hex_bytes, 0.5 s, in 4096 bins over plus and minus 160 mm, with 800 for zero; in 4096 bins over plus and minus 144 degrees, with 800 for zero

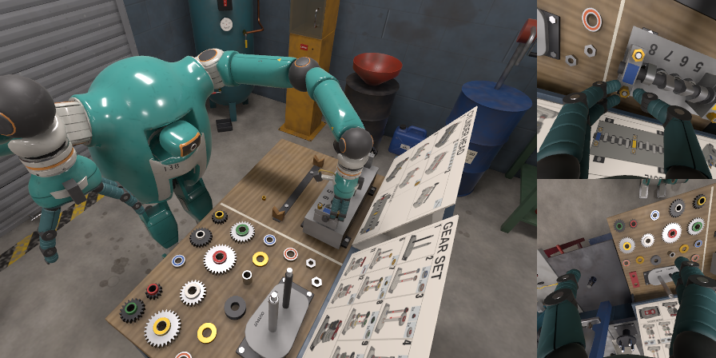R -291 424 315, 0 100 0, 69 0 72, 126, tips 0 -75 146, 12 74 147, -12 74 147. L 200 653 549, -1 100 0, 28 0 96, 16, tips 0 18 145, 12 -16 147, -12 -16 146. Base. Camera 1629, 1 70 72, 100 -1 0

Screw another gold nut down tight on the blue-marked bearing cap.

8008008008008008000008008008008008008008008008008507D88017FF80174AFE880078E80280087E8028008497FC800800800
